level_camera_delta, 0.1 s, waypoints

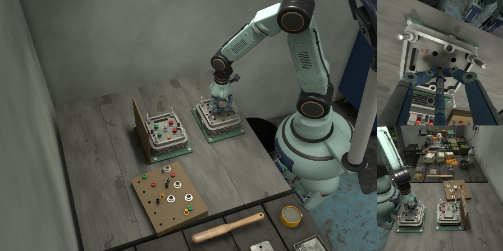R 136 1191 1228, 0 100 -1, 18 -1 -98, 11, tips 0 -13 146, 13 6 146, -11 6 146. Base. Camera 1287, 0 73 69, 100 -1 0

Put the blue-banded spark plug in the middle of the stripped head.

R500502500502500501489t500510495i491493494m510493494 B500500500
